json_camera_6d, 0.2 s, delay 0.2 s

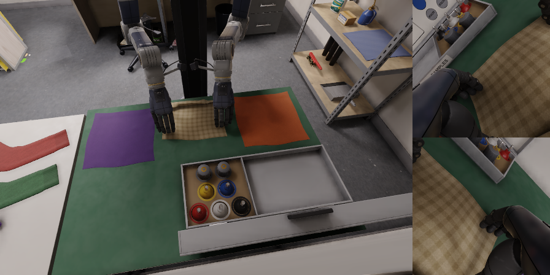R -145 -69 783, 0 55 83, 27 80 -53, 83, tips 15 -2 124, 21 95 125, 4 96 125, -13 97 122, -28 97 106. L 48 -91 795, 3 55 84, 1 -84 55, 82, tips 15 1 125, 21 -95 125, 4 -96 125, -12 -96 121, -28 -95 107. Base. Camera 638, -1 -54 -84
{"right": {"position": [-0.145, -0.069, 0.783], "rotation": [0.963, -0.224, 0.151, 0.270, 0.804, -0.530], "gripper": 0.083, "thumb": [0.015, -0.002, 0.124], "index": [0.021, 0.095, 0.125], "middle": [0.004, 0.096, 0.125], "ring": [-0.013, 0.097, 0.122], "little": [-0.028, 0.097, 0.106]}, "left": {"position": [0.048, -0.091, 0.795], "rotation": [-0.999, 0.008, 0.033, 0.011, -0.837, 0.547], "gripper": 0.082, "thumb": [0.015, 0.001, 0.125], "index": [0.021, -0.095, 0.125], "middle": [0.004, -0.096, 0.125], "ring": [-0.012, -0.096, 0.121], "little": [-0.028, -0.095, 0.107]}, "base": [0.000, 0.000, 0.000]}

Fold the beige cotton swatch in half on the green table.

{"right": {"position": [-0.148, -0.081, 0.795], "rotation": [0.963, -0.224, 0.152, 0.271, 0.801, -0.534], "gripper": 0.083, "thumb": [0.015, -0.003, 0.125], "index": [0.021, 0.096, 0.125], "middle": [0.004, 0.096, 0.125], "ring": [-0.013, 0.097, 0.122], "little": [-0.028, 0.097, 0.106]}, "left": {"position": [0.046, -0.104, 0.808], "rotation": [-0.999, 0.007, 0.034, 0.013, -0.834, 0.551], "gripper": 0.076, "thumb": [0.015, 0.002, 0.124], "index": [0.021, -0.096, 0.125], "middle": [0.004, -0.096, 0.125], "ring": [-0.012, -0.096, 0.121], "little": [-0.028, -0.097, 0.106]}, "base": [0.000, 0.000, 0.000]}
